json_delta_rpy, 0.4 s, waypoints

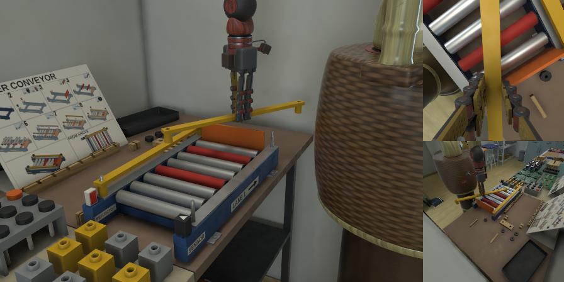R 441 92 174, 1 -1 -100, 99 -14 1, 23. Base. Camera -318 766 487, 74 -56 -36, -61 -79 -2

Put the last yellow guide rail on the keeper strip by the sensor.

{"arm": {"position": {"x": -74.3, "y": 66.2, "z": 0.4}, "rotation": {"roll": 0.5, "pitch": 0.3, "yaw": 17.0}, "grip": 0.00}, "base": {"forward": 0.0, "left": 0.1, "turn_left": 0.0}}
